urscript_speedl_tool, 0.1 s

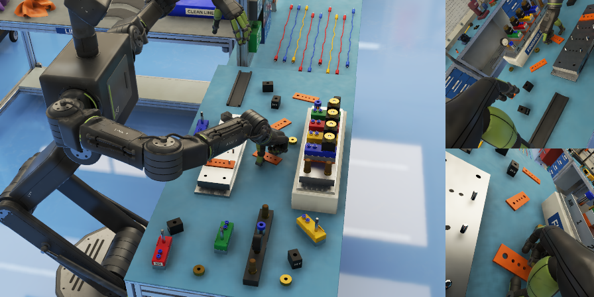R 99 1123 1377, 0 100 1, 59 -1 81, 26, tips 17 18 107, 16 75 107, 6 43 74, -10 40 66, -21 39 60. L -13 919 1764, 0 100 0, -74 0 67, 96, tips 15 12 123, 21 -106 124, 4 -106 125, -13 -107 122, -28 -104 102. Base. Camera 1122, -2 62 79, 100 3 0

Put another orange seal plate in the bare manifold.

speedl(in_tool([-0.003, 0.000, 0.027, 0.00, 0.00, 0.00]), a=5) # right
rq_move(186) # right
set_thumb([0.000, 0.000, 0.000]) # right
set_index([0.000, 0.000, 0.000]) # right
set_middle([0.000, 0.000, 0.000]) # right
set_ring([0.000, 0.000, 0.000]) # right
set_little([0.000, 0.000, 0.000]) # right
speedl(in_tool([0.000, 0.000, 0.000, 0.00, 0.00, 0.00]), a=5) # left
rq_move(0) # left
set_thumb([0.000, 0.000, 0.000]) # left
set_index([0.000, 0.000, 0.000]) # left
set_middle([0.000, 0.000, 0.000]) # left
set_ring([0.000, 0.000, 0.000]) # left
set_little([0.000, 0.000, 0.000]) # left
set_base([0.000, 0.000, 0.00])
